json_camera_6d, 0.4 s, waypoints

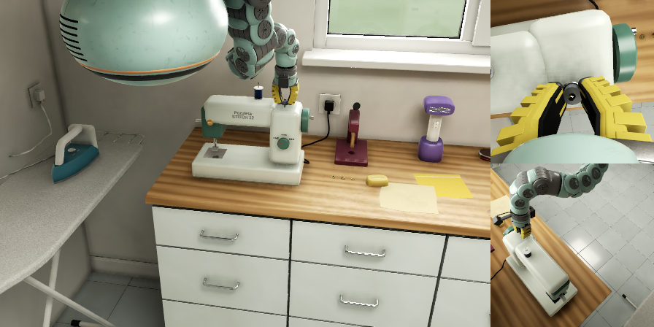R 131 -211 1675, 3 81 59, 98 9 -17, 16. Camera 866, -1 -89 -46
{"arm": {"position": [0.131, -0.211, 1.675], "rotation": [0.190, -0.580, 0.792, 0.981, 0.089, -0.171], "gripper": 0.016}}

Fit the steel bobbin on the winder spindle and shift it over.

{"arm": {"position": [0.141, -0.210, 1.673], "rotation": [0.191, -0.580, 0.792, 0.981, 0.088, -0.172], "gripper": 0.011}}
